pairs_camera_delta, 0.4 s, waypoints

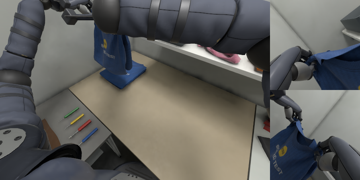R -71 -237 422, -1 12 99, -2 -99 12, 0, tips 17 65 111, 24 75 129, 4 68 125, -13 72 122, -27 74 109. L -204 -365 533, 33 20 92, -48 87 -2, 0, tips 20 -65 112, 24 -82 128, 3 -76 127, -13 -72 122, -28 -74 109. Base. Head 20 49. Camera 603, 0 -66 -75

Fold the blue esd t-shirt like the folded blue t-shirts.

R: position x=+0 y=+1 z=-2 rotation rx=+0.1 ry=+0.1 rz=+0.0 thumb thumb_x=+2 thumb_y=+5 thumb_z=-3 index index_x=-2 index_y=-15 index_z=-2 ring ring_x=+0 ring_y=+1 ring_z=+0 little little_x=+0 little_y=+0 little_z=+0 | L: position x=-1 y=+0 z=-2 rotation rx=+0.2 ry=+0.1 rz=-0.1 grip=+1 thumb thumb_x=+1 thumb_y=-9 thumb_z=-6 index index_x=-2 index_y=+15 index_z=-1 middle middle_x=+0 middle_y=+8 middle_z=-2 ring ring_x=+0 ring_y=+0 ring_z=+0 little little_x=+0 little_y=-1 little_z=+0 | base forward=-109 left=+10 turn_left=-10.7 | head pan=-0.1 tilt=+0.0
